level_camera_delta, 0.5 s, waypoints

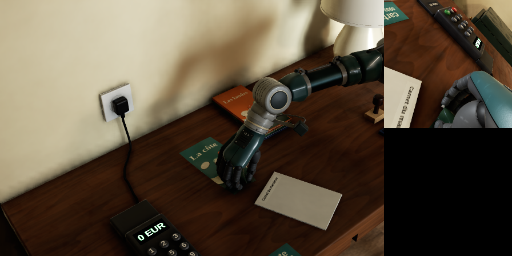R 74 843 852, -3 100 4, -73 0 -69, 24, tips 16 24 125, 21 62 123, 4 65 125, -13 65 122, -29 74 111. Camera 1758, -3 62 78, 100 6 0

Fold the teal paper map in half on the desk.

R497502506499501500487t498515498i500499500m500500500r501501499l502494498
